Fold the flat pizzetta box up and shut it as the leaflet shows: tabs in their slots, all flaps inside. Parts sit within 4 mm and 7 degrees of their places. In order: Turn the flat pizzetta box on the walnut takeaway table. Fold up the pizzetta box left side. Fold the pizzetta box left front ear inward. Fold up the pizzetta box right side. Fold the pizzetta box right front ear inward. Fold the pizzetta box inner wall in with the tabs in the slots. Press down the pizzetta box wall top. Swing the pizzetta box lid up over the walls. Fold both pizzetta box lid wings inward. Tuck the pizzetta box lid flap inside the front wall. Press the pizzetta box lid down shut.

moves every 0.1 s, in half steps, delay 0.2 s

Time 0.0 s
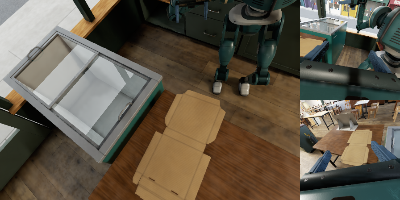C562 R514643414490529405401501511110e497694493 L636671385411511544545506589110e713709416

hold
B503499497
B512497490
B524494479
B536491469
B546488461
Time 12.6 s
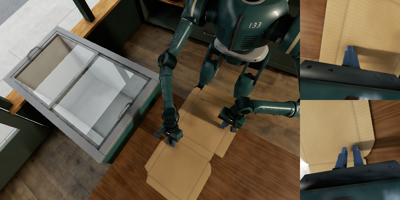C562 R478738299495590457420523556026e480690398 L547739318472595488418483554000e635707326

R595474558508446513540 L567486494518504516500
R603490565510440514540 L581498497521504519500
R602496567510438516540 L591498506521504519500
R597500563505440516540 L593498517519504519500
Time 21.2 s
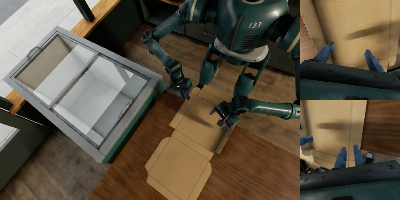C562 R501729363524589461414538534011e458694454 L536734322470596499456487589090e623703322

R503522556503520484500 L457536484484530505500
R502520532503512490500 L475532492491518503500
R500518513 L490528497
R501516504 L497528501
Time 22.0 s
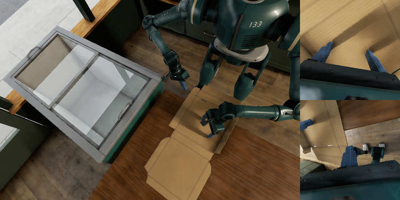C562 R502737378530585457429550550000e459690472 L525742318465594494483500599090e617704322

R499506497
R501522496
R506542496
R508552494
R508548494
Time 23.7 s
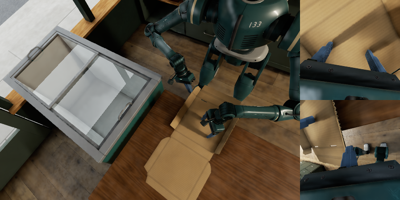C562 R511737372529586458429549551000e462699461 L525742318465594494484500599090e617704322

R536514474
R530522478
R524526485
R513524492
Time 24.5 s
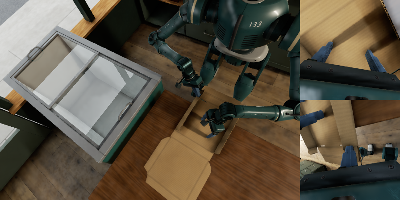C562 R518737368530585457429550550000e464703456 L525742318465593494484500599090e617704322

R493528542525496519500
R524530543539494529500
R539514523531494522500
R540494498511498510500
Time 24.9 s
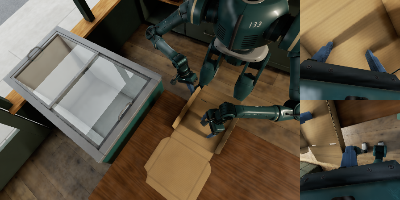C562 R514740376522592469424537554000e463702454 L525742318465594494484500599090e617704322

R538488479
R534488467
R520488458
R509488452
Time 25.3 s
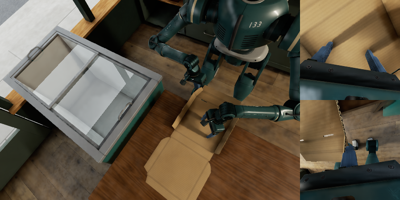C562 R522739376516596478421526556000e467706441 L525742318465594494484500599090e617704322

R497492451
R484496453
R474502458
R469504467
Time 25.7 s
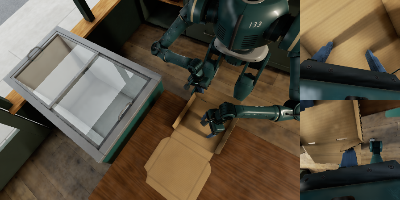C562 R524737366516596478421526556000e469706433 L524742318465594494484500599090e617704322

R469506478
R473502485
R482482486
R489458482
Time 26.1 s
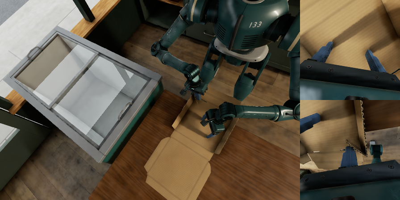C562 R518738360516596478421526556000e468705432 L524742318465594494484500599090e617704322

R493448481
R493450481
R494470487
R498490493
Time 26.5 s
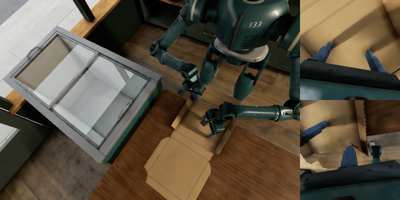C562 R516729357516596477421526556000e467701427 L524742318465593494484500599090e617704322

R499502497
hold
hold
hold
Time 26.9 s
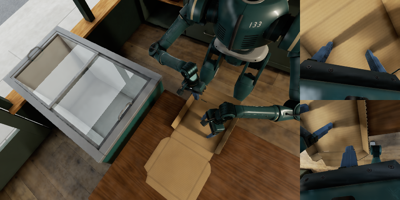C562 R516726356516596478421526556000e467700426 L524742318465593494484500599090e617704322

hold
R497504497
hold
hold
hold
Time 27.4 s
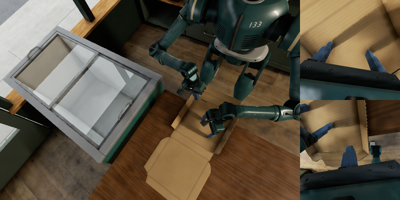C562 R516726356516596478421526556000e467700426 L524742318465593494484500599090e617704322

R463502486503500505540 L485528495
R425502472505500510540 L470524490
R406502465506500513540 L459524485
R404502465506500513540 L459524483
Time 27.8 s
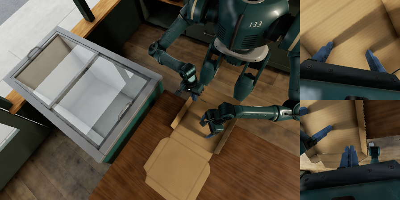C562 R508726353512597479420522556010e466698426 L521742317465594494484500599090e614703322

R404502465506500514540 L459524483
R405502463506500514540 L459524483
R403502462506502514540 L460524481
R404502465504502514540 L460524481
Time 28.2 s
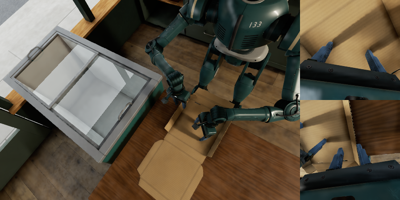C562 R488726346502599484418511557046e463692423 L513742314466594494484500599090e605702323

R402502464504500514540 L460524481
R402502464506500514540 L459524483
R405500463506500514537 L459524483
R410500465504500514500 L461518483
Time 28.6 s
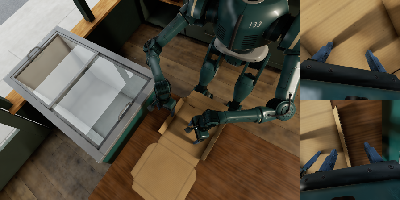C562 R467726339493599488418501558082e463686419 L504742310466594494484500599090e597700324

R444502478503500509500 L476488488
L493452496
R503500497 L507424504500494500500e502482488
R510500495 L526430517499488497500
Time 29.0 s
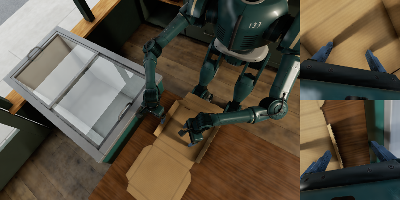C562 R455726335486599491418494557110e464682414 L499738308466594495483500599090e591696323

R521502486 L555458537499478496500
R533504477 L585484555500466494500
R538502474 L602496567501460492500
R538502474 L606498570501458492500e559522498
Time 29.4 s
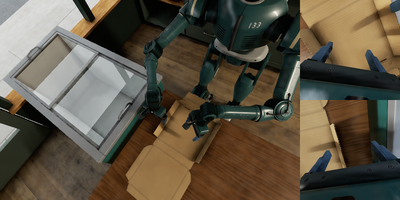C562 R459726332486599491418494557110e465682411 L510728315470595489468501595090e598697321

R535504476 L604500569501458492500e558492483
R533506477 L603502571501458490500e552466470
R525508481 L600506574502460488500e537458470
R516512488 L595510577504460489500e522464478
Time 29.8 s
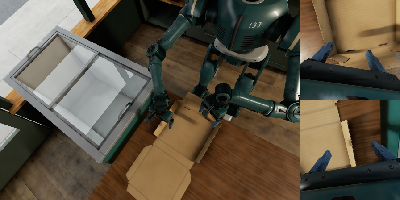C562 R467727326486599491418494557110e469682406 L532727330480596480441505581090e611696318

R513514492 L591512578503460490500e507468485
R511516491 L584514573501462490500e496470486
R509532492 L554522547501476492500e495476488
R508548496 L522530518e499482491
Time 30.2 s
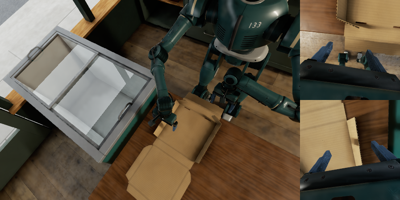C562 R470729324486599491418494557110e472683403 L550729346492597476421509561090e613689314

R513550494 L503532503503498499500e503492497
R517540487 L500526500
R514534490 L502522501
R508528496 L500520500
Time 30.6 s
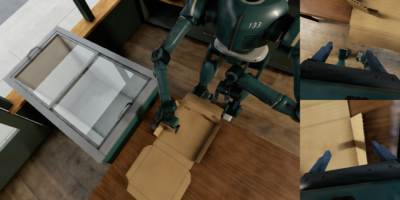C562 R472739322486599491418494557110e475687402 L553735348494597476419509558090e614687313

R503524499 L498518499
R503528499 L500518500
R503528499 L501512498
R502528501 L499506497
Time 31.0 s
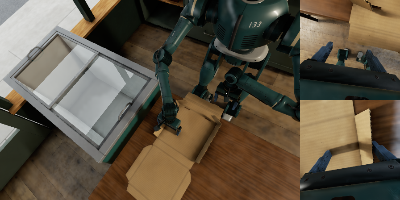C562 R473742322487599489418495557109e476688402 L553738348494597476419509558090e614689314

hold
hold
hold
hold
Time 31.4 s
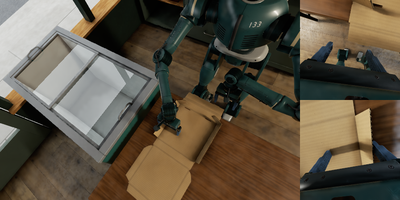C562 R473742321488599488418497557109e475688402 L553739348494597476419509558090e615689314

hold
L498500499
hold
L499500497
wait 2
R505526497504502506473 L500522494492500504500
